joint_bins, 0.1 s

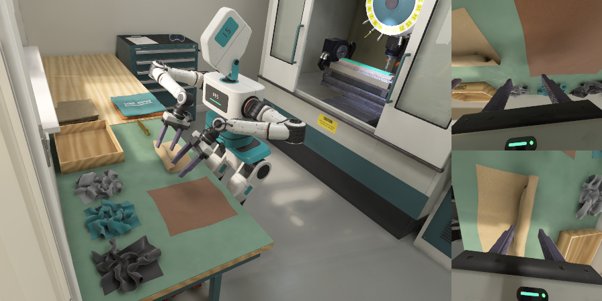R joints 108 6 -99 103 -97 85 14, 451 26 60, 40 -6 -92, 91 -13 40, 64. L joints 127 73 -125 130 67 -52 60, 504 255 89, 65 -20 -73, 15 98 -13, 80. Torso joints 228. Base. Camera 1026 1214 837, -54 -67 -51, -81 59 8

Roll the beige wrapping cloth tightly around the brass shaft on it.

126 129 127 127 128 126 127 120 128 128 128 128 128 128 128 160 128 128 128 128
